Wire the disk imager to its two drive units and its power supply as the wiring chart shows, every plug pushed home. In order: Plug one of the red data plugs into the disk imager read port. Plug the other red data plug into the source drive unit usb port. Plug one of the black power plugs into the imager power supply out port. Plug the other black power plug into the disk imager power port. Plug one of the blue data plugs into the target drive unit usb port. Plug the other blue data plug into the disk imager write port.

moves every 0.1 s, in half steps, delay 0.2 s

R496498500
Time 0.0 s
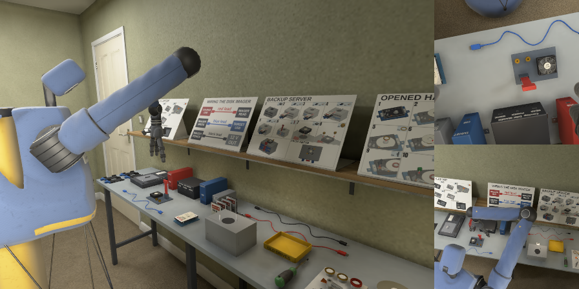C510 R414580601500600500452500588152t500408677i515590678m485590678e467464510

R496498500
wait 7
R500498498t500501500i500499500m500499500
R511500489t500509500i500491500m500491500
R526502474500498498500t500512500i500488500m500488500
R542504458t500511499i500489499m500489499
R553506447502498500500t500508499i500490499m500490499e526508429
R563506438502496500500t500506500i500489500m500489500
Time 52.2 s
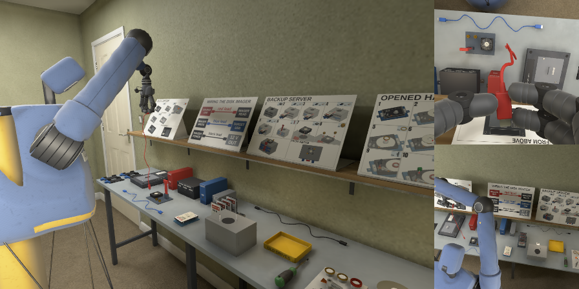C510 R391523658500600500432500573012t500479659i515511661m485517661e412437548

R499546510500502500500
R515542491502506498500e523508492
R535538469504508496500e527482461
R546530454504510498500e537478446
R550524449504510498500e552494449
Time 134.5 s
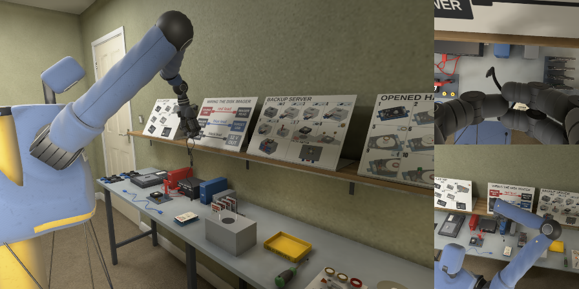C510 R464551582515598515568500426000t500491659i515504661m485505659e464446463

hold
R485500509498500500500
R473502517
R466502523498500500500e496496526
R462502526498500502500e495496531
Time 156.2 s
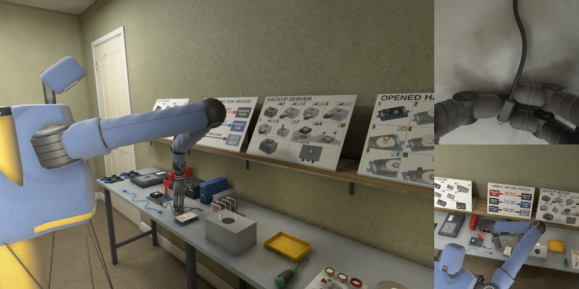C510 R444655584497600500496500400007t500485657i515516658m485513658e491514503

R500462500500504500500i500496499e497476490
R502446498500508500500t500503499i500496500m500496499e496460482
R504436496500514498500
R510432495500522496500i500496499
R519442490498536496500t500505498i500495498m500495498
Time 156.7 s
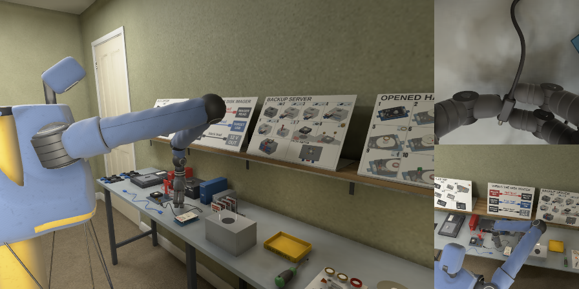C510 R444648584497600501493500400008t500484657i515516659m485513659e491508500

R527460485497550494500m500494498
R533474485499558492500t500506497i500494497m500494497
R533480485499560492500t500507497m500493497e502492480
R531484485499560492500i500494497e501492486
R531486485501558490500e503498484
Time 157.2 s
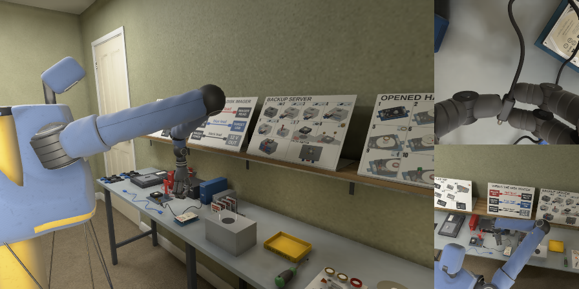C510 R451635581502600501455502411007t500484657i515515660m485512660e491501493

R533490483503560490500e504502480
R532494481505560491500e504504478
R534498481505558489500
R534504479505558489500
R536510479507560489500
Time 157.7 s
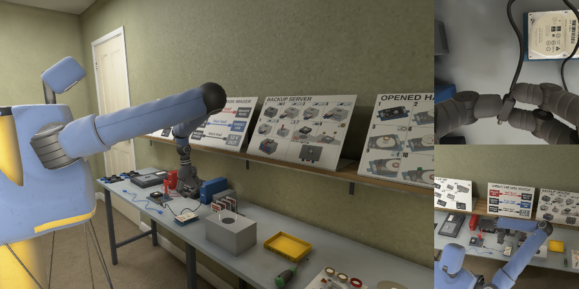C510 R461632576510599500414509450007t500485657i515515660m485512660e491500488

R538514478507560489500
R536516479509558489500e506518483
R538518478511558489500e506518479
R538518478511556489500
R539522482511554491500
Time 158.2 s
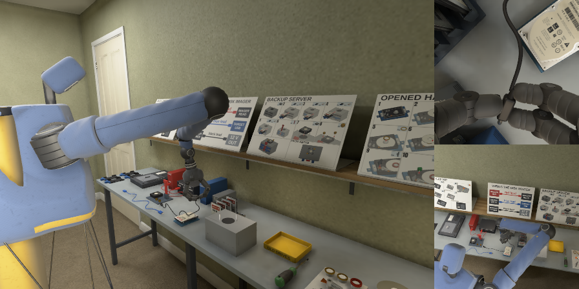C510 R472635570519598498402519506007t500485657i515515660m485512660e493504482

R538530498509542493500
R535534513506528495500
R528530518504516496500
R518522516502508498500t500506498i500494498m500494497
R507510509
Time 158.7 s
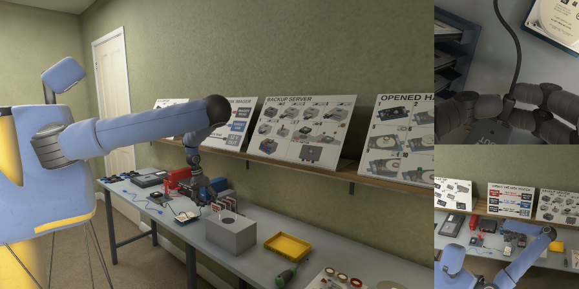C510 R483643568524597498416522549007t500485657i515515660m485512660e495512480

Rt500504498i500495498m500495497
R498496500502500498500t500505498
Re500498498
hold
hold
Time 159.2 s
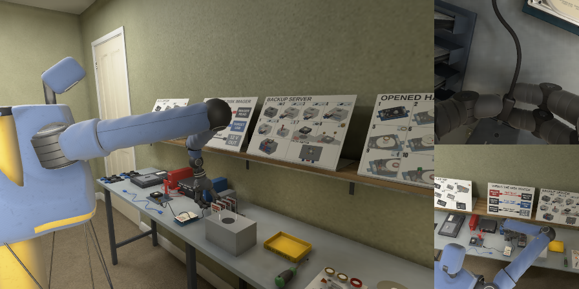C510 R486647570525597498418523552007t500484658i515515660m485512660e495514482

R503498510504502498500
R507498515506504495500
R507498513
R507498509
R505498508
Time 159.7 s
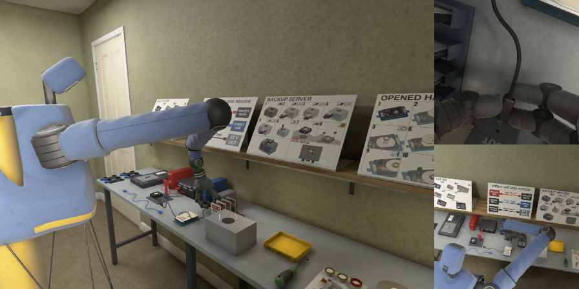C510 R487647572527596500419523554007t500484658i515515660m485512660e495514482

R505498506
R505498506
R505496506
hold
R502498504t500506497i500494497m500494497
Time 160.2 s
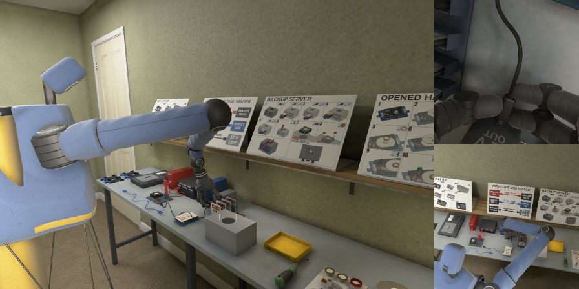C510 R489647574527596500419523554007t500485658i515515660m485512660e495515483

Rt500507497m500493497
Ri500493497
Rt500507497
R502498504
R503498506
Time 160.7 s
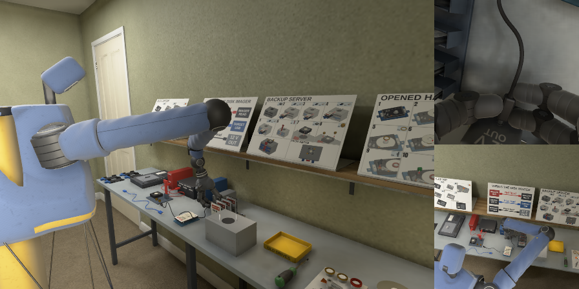C510 R489647574527596500419523554006t500485658i515515660m485512660e495515483

hold
hold
R500498500
R496498498
R494498497
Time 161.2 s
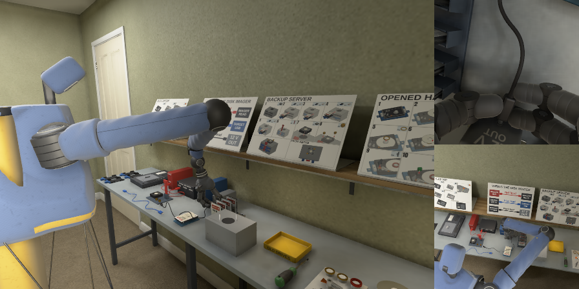C510 R490647574528596500419523554006t500485658i515515660m485512660e495515484

R491498495502500498500
R496498498
R502500504t500506497i500494497
R507498507t500505498i500495498m500494498
R505498510
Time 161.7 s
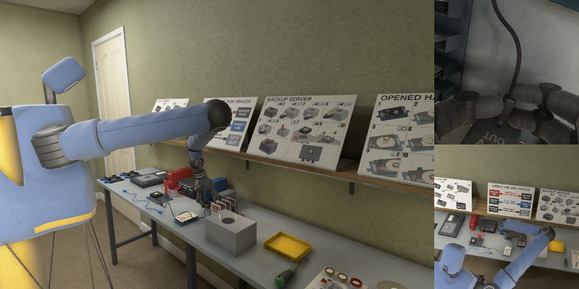C510 R489647573529596501419523554006t500485658i515515660m485512660e495515482

R505498508t500505498i500494497m500494497
Rt500506497m500493496
Rt500507497i500492496
hold
hold
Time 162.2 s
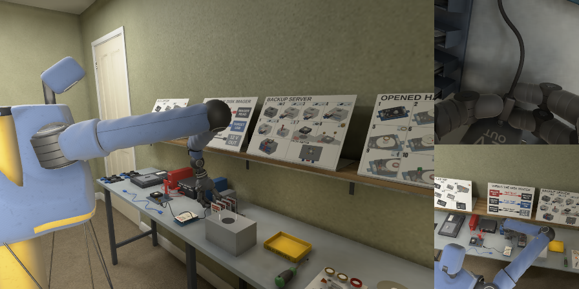C510 R490647574529596501419523554006t500485658i515516661m485512660e495516483

hold
R500496502
R496498498
R494498497
R491498495
R496498498e500498500
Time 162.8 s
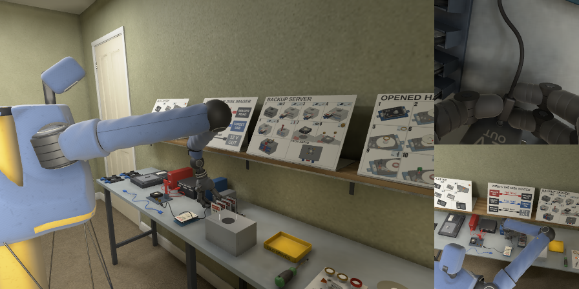C510 R489647574529596501419523554006t500485658i515515661m485512660e495516483

R502498504500502498500t500506497i500494497m500493497
R505496510t500505498i500495497m500494498
R505496510500500500500
R505498506t500506498i500494497m500493497
Rt500507497i500493496
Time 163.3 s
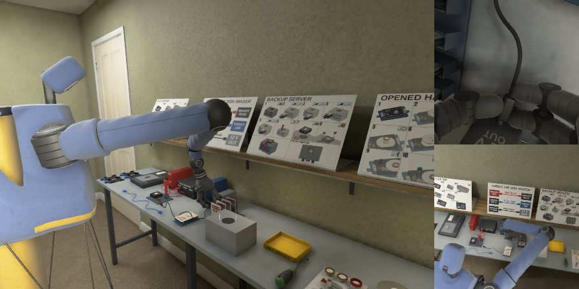C510 R489647574529596501420524555006t500485658i515515661m485512660e495515484

Ri500492496m500492496
R503498506500500500500
hold
R502496504496500504500
R500494502493500509500
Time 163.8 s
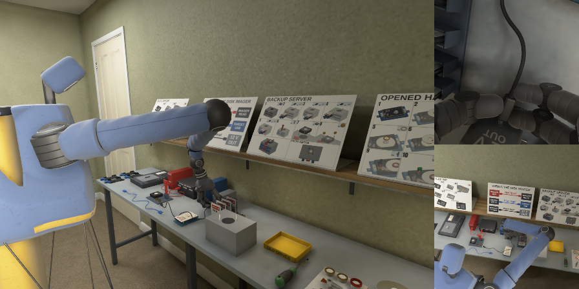C510 R490648574529596501420524555006t500485657i515516661m485512660e495515483

R498494502491500509500
R496494502493500509500
hold
hold
R498498502498500500500
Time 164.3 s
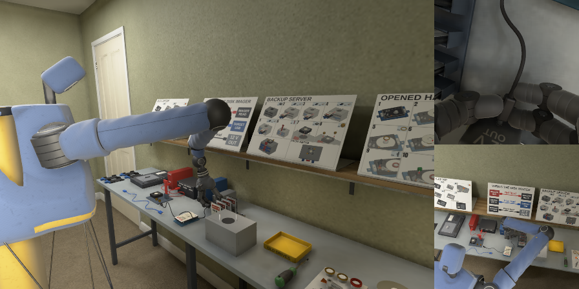C510 R489647574524597497418522553006t500485658i515515661m485512660e495515485

R498498502
hold
Re493476515
Re486450525
Re484448528
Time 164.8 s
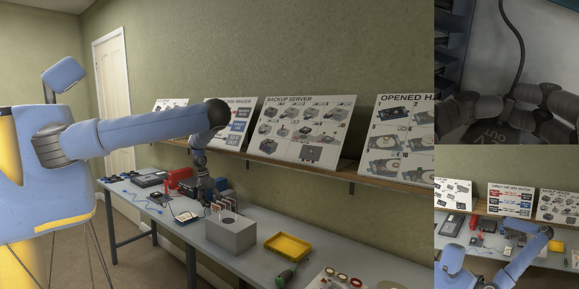C510 R489647574523597496418522553006t500485658i515515661m485512660e495515485

R498498502e483450530
Re481448530
R498498502e479450532
Re477452534
hold
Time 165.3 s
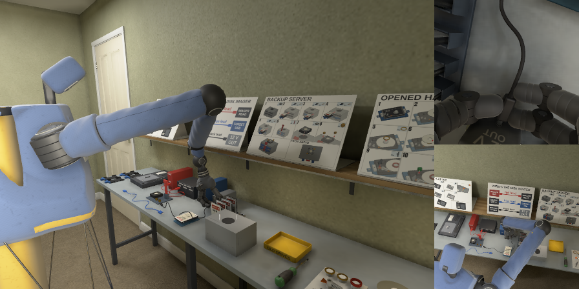C510 R489647574523597495418522554006t500485658i515515661m485512660e490499493

Re495490509
hold
hold
hold
R498496504495500507500e506516499
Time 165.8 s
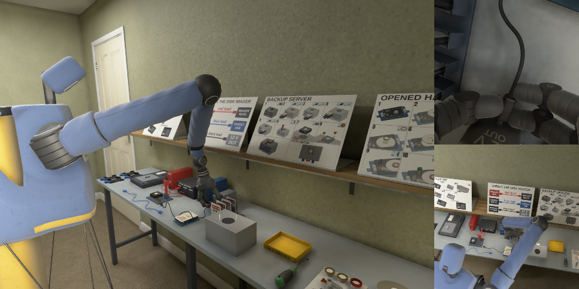C510 R489647574523597496418522554006t500485658i515515661m485512660e486492498

R500494504491500511500e508524501
R503494506493500507500e510528497
R505496508
Re506518497
hold
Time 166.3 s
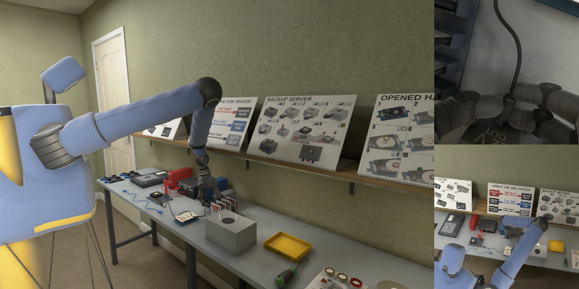C510 R489646574518598491417520553006t500485658i515515661m485512660e488495497

hold
hold
R505502508e506514495
R507502509t500508496e509522491
R507502507
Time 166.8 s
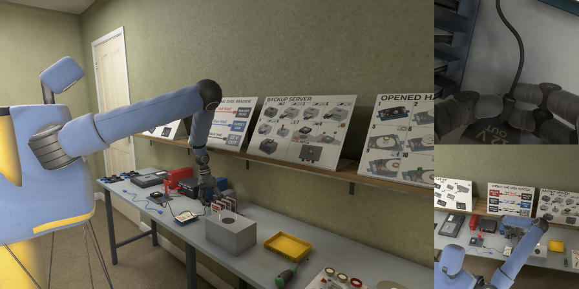C510 R490646574518598491417520553006t500485658i515515660m485512661e488497497

hold
R504502504e505512491
R500502502e509520485
Rt500505497i500495497m500496496
Rt500499499i500499498m500502498
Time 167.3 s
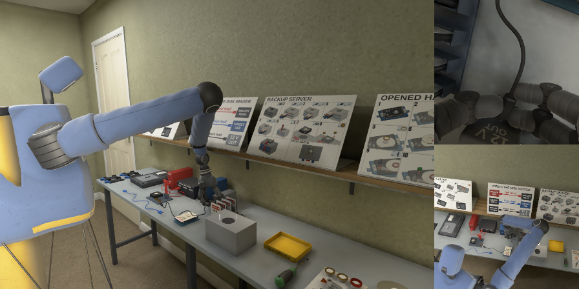C510 R490646575519598491417520553006t500485658i515515660m485512661e490500495

Rt500496500i500503499m500506499
Rt500496501i500503500m500507500
R502504500t500497501
R500504498500504500500
R491502493502522500500
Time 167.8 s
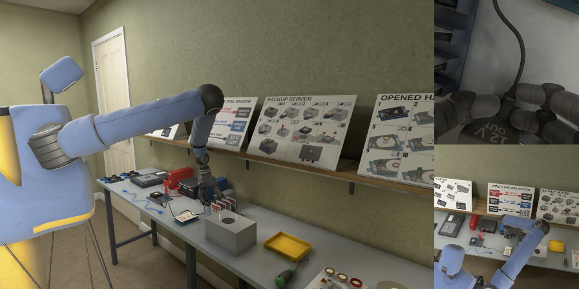C510 R490646575519598492417520553014t500481658i515518660m485516660e490501495

R485502485504536498500
R485502487504526498500
Rt500506500i500496500m500496500
Rt500507500i500495500m500495500
Ri500495500m500495500
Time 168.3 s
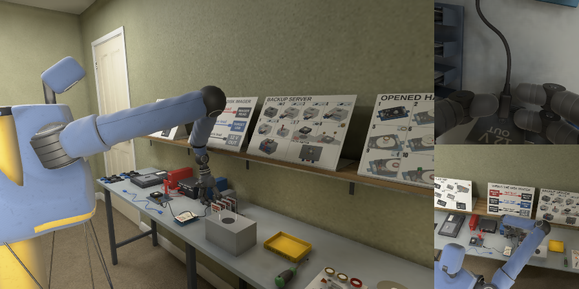C510 R489645574518598491428519567017t500480659i515519660m485519660e491503493

Rt500499499i500495500m500495500
Ri500495500m500500499
Ri500495500m500501499
Ri500495500
Ri500495500
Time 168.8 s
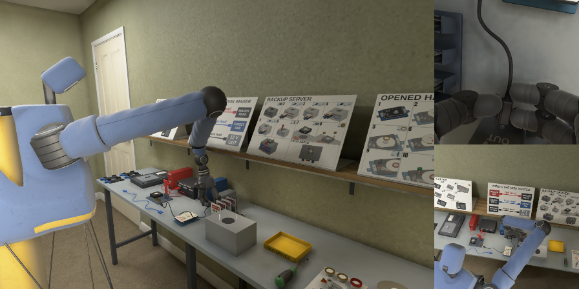C510 R488646573518598491429519567008t500483659i515511660m485515660e491503492

Ri500495500
Rt500501500i500497499
Rt500505498i500497497m500498499
Rt500508496i500495496m500495498
Rt500510495i500493495m500493497
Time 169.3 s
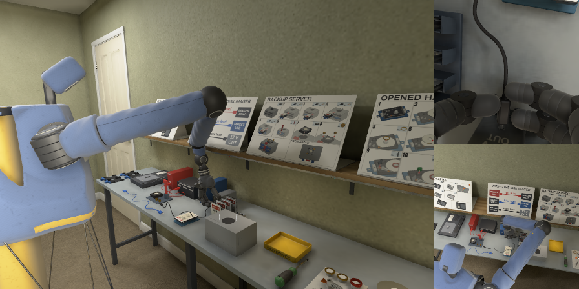C510 R488646573518598491429519567008t500482659i515507661m485516660e491503492

Ri500493496
hold
R498496504t500509495i500492496
R500494504
R503494508m500495498
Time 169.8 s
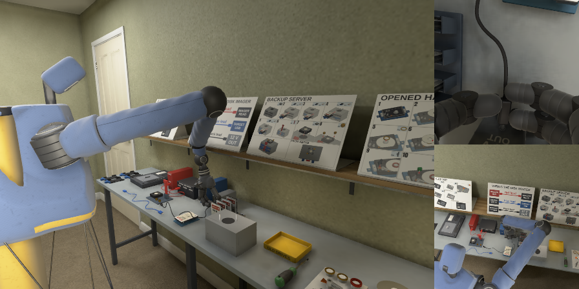C510 R488646573518598491429519568004t500483659i515507660m485514659e491503492

R505494510500500500500
R507494511
R509496511t500510495
R509496511
R507496511
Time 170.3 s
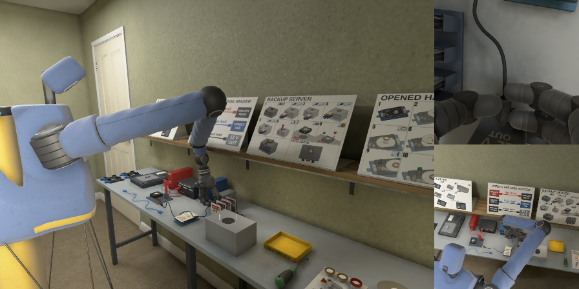C510 R488645573518598491429519568004t500484659i515506660m485513659e491503492

R507494511m500494498
hold
hold
hold
R503498508
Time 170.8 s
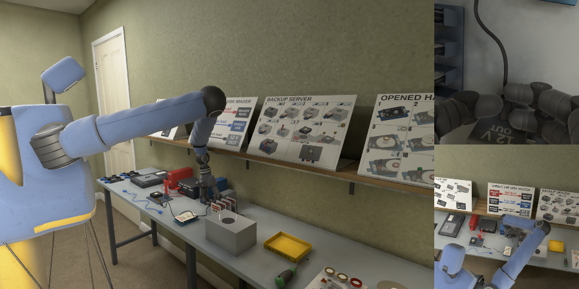C510 R489645574518598491429519568003t500484659i515506660m485513659e491503493

R505498508
hold
R505500510
hold
hold
hold
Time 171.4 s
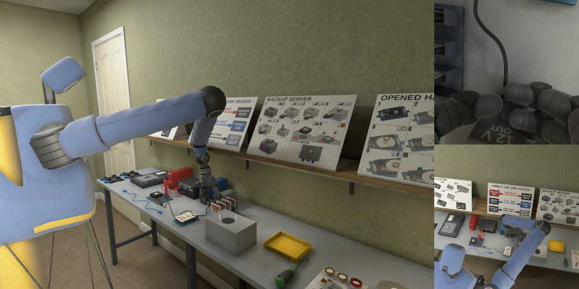C510 R489645575518598491429519568003t500484659i515506660m485513659e491503493

R503498506
R500498504
Rt500506496i500497497m500497498
Rt500501498i500506499m500501500
R500498504t500497500i500511500m500505501
Rt500496500i500511501m500505501
Rt500496500i500510501m500505501
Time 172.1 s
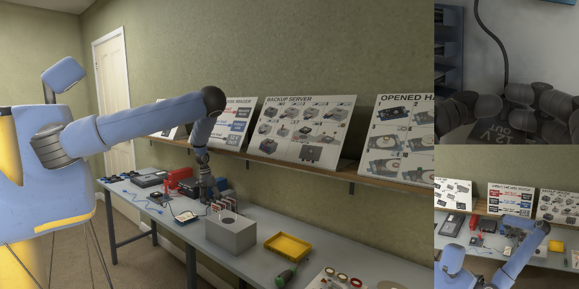C510 R489645575518598491429519568005t500484659i515508659m485514659e491503493

Ri500504500m500505501
R498498502i500501500m500505502
Rt500501500i500499500m500505502
R492502497498490500500t500501500
R487506493496482500500m500504502e498498504
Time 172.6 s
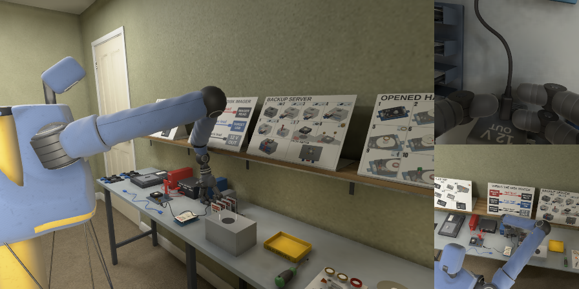C510 R490645575518598491429519568016t500480658i515520660m485517659e491503493

R489504495496488500500m500501500
R492504497m500498499
hold
hold
Rt500504500i500495500m500495500
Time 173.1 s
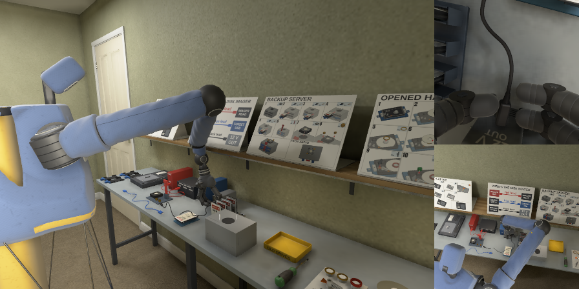C510 R488646574518598491423520561017t500480658i515519660m485521661e491502494

Rm500495500
Rt500499500i500495500m500495500
Ri500495500m500495500
Ri500495500m500495500
Ri500495500m500495500
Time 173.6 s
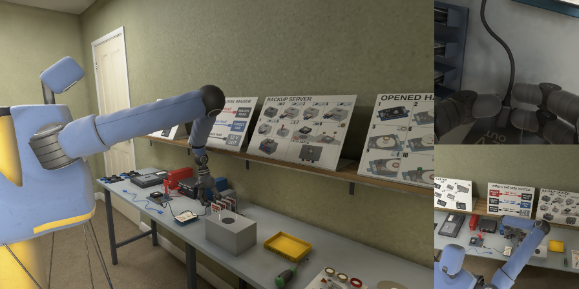C510 R488646574518598491423520561010t500483658i515514660m485515660e491502494

Ri500495500m500501500
Ri500495499
Ri500494499
Rt500502500i500499499m500499499
Rt500505498i500497498m500496498
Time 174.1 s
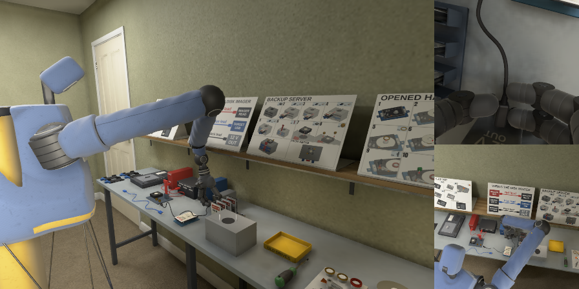C510 R488646574518598491423520561008t500480658i515508661m485513661e490502494

Rt500508497i500495497m500493497
Rt500510496i500493496m500493497
Ri500493496m500493497
Rt500509496i500493496
R502500504m500492497
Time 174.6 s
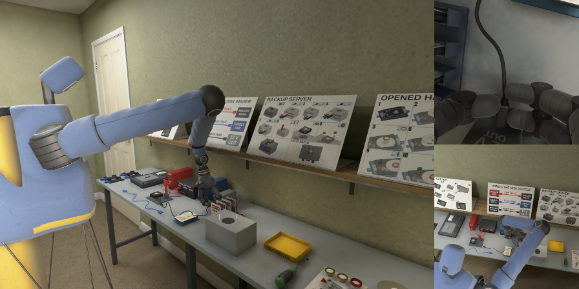C510 R488646574518598491423520561004t500482658i515507660m485511660e491502494

R505500506i500493496
R507500507
R507500509
R509500511t500509496i500493496
R509500511
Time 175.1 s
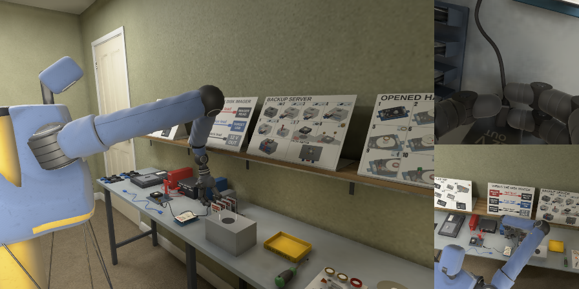C510 R488646574518598491423520561003t500483658i515506660m485511660e490502494

hold
hold
R505500506
R500500502
R498498502t500506497i500498498m500496497
R498496502t500500499i500507500m500503499
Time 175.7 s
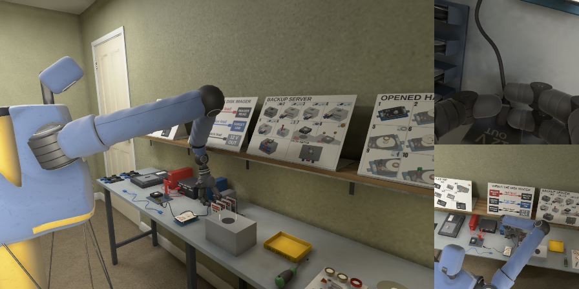C510 R488646574518598491423520561003t500483658i515506660m485511660e491502494

Rt500497500i500512500m500507499
R498492504t500499500i500508500m500504500
R494478501t500491502i500514500m500511500
R484462496500498502500t500490502i500510500
R465448495500492504500t500493500i500507500m500507500e494466482
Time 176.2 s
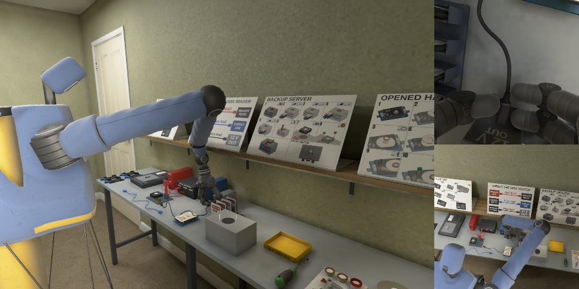C510 R489645574518598491423520561013t500481658i515516660m485516660e491502494

R448442499501484506500t500498499i500502500
R429442511501474510500t500501499
R417450518499466514500
R410464524499460514500e489478513
R406478531499454512500e488484527
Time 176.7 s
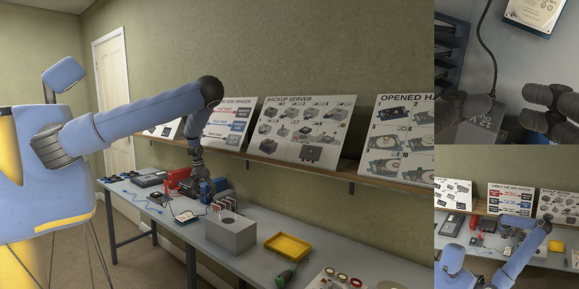C510 R477632574514599494415516551030t500473659i515525660m485525660e488492489

R403490535499448510500e490494541
R403500537499446510500e490502549
R403506539501444508500e489504553
R405506539503444508500e487506553
R407506537503446508500e485506554
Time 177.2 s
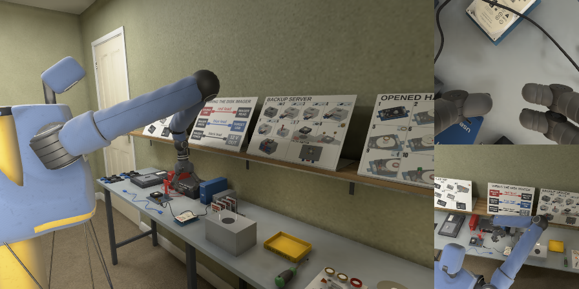C510 R452627582506600497401507508029t500474659i515525660m485525660e485487499

R409510537503446508500
R417520534503452506500
R426530529502458504500
R440538524502466504500
R454542520504474504500
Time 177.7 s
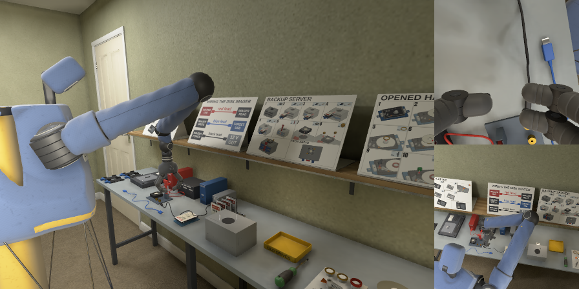C510 R427631592501600500409501458029t500474659i515525660m485525660e479489516

R465534513504480502500
R475524508502486502500e496518520
R484512505
R494502503500498500500
hold
